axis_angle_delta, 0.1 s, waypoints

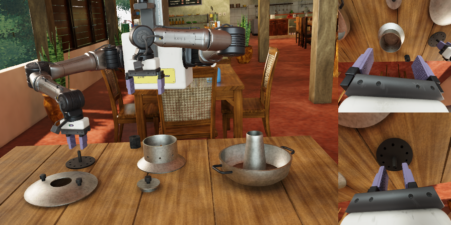R 542 -168 76, 0 0 -100, 3 -100 0, 36. L 565 135 293, 0 0 -100, 0 -100 0, 94. Base. Camera 1611 530 526, -92 -28 -27, -27 96 -7

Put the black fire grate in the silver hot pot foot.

right position: 0.0 0.0 -2.0; rotation: -0.03 -0.28 -0.96 0.6
left position: 0.0 0.0 0.0
base: 0.0 0.0 0.0
